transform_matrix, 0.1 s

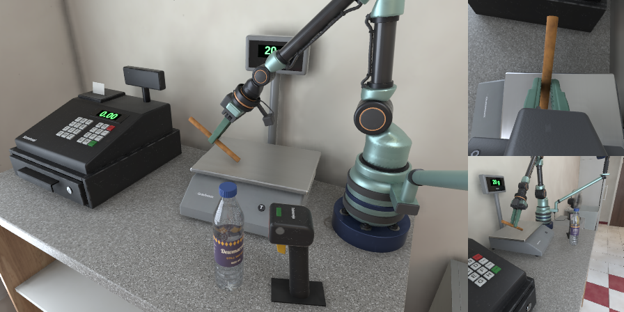R 421 -90 168, 58 -12 -80, -22 -98 -1, 14. Camera 182 692 530, 20 -87 -46, -97 -23 0
matrix: 0.784 -0.219 0.581 0.421 -0.180 -0.976 -0.124 -0.090 0.594 -0.007 -0.805 0.168; gripper: 0.014

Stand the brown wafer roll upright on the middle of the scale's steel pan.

matrix: 0.726 -0.278 0.629 0.415 -0.208 -0.961 -0.184 -0.119 0.655 0.003 -0.756 0.153; gripper: 0.013
